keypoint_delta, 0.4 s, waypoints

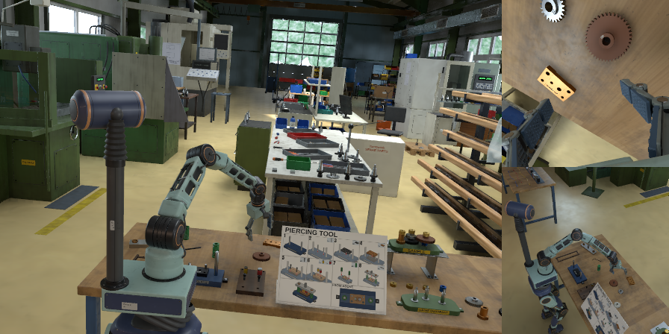R 106 802 2024, 14 92 37, -74 34 -58, 113. Base. Camera 906, 2 23 97, 100 -8 0

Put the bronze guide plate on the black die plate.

R543520546537513445472475584 B500500500
